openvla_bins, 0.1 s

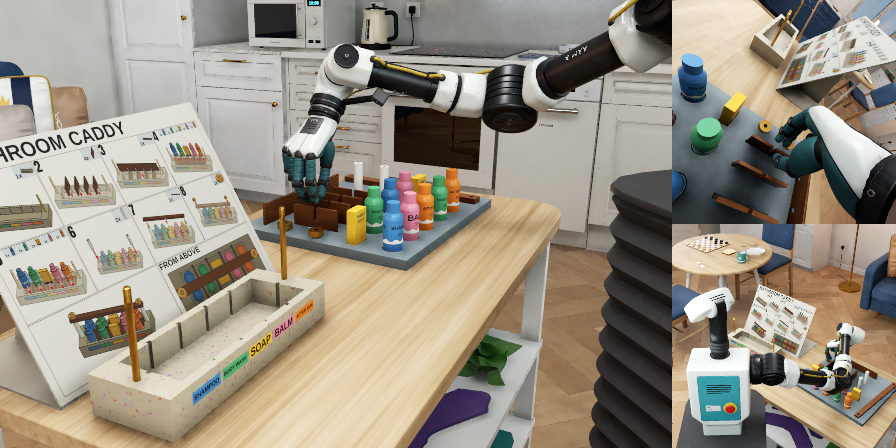R -37 -54 1251, 1 95 32, -52 28 -81, 17, tips 15 30 124, 24 62 126, 6 62 125, -10 40 66, -21 39 60. Base. Camera 429, -1 -95 -32

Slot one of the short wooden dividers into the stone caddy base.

128 128 128 128 128 128 40 128 128 128 128 128 128 128 128 128 128 128 128 128 128 128 128 128 128
